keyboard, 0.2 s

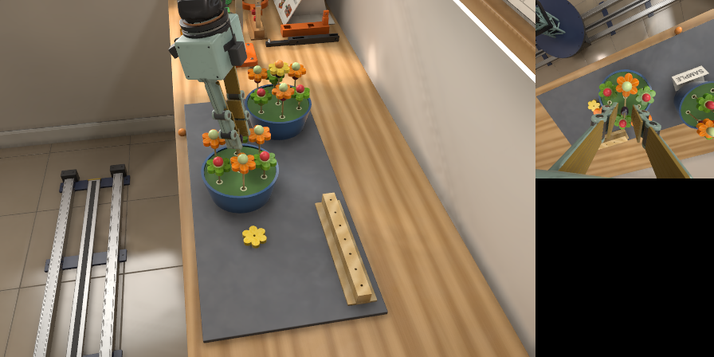R -62 659 792, 20 98 -7, 35 0 94, 34. Camera 1648, 1 71 70, 100 -1 0

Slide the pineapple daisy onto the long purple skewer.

-
